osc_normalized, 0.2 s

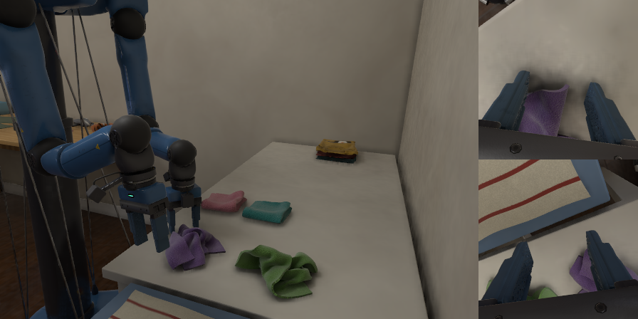R 512 -303 927, 15 0 -99, -95 27 -15, 60. L 431 -35 817, 0 0 -100, 66 75 0, 62. Base. Camera 898 -823 1287, -34 90 -28, 93 36 2

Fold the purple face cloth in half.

[0.000, 0.000, 0.000, 0.000, 0.000, 0.000, -0.28, 0.000, 0.000, 0.000, 0.000, 0.000, 0.000, 0.37, 0.000, 0.000, 0.000]
